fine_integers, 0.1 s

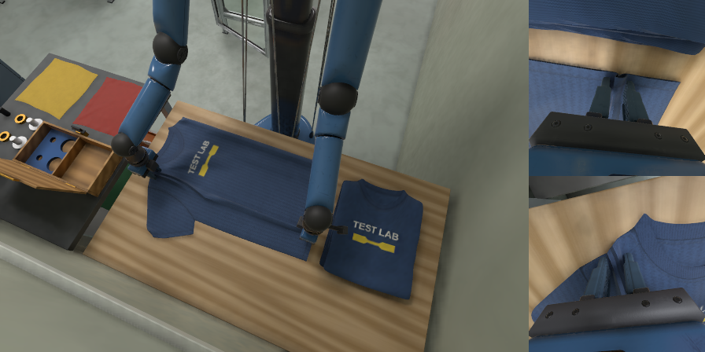R 530 -311 815, 0 0 -100, -100 1 0, 25. L 534 308 815, 0 0 -100, 100 -1 0, 23. Base. Camera 731 264 1759, -33 -17 -93, -37 93 -4
53031,-31052,81468,22074,-22322,68,2513,53375,30792,81464,22322,22077,14,2270,0,0,0

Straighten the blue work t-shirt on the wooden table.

53029,-31054,81318,22071,-22315,76,2499,53350,30822,81247,22318,22074,9,1288,-9,16,2
